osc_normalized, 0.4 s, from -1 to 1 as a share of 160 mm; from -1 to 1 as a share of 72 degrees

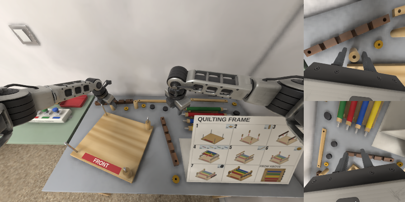R 462 -122 162, 17 -17 -97, -86 -50 -6, 38. L 602 262 42, 22 -14 -97, -51 -86 0, 46. Base. Head 0 45. Camera 121 0 561, 71 0 -71, 0 -100 0

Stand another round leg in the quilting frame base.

[0.000, 0.000, 0.000, 0.000, 0.000, 0.000, 0.32, -0.001, 0.004, 0.000, 0.000, 0.000, 0.000, 1.00, 0.000, 0.000, 0.000, 0.000, 0.000]
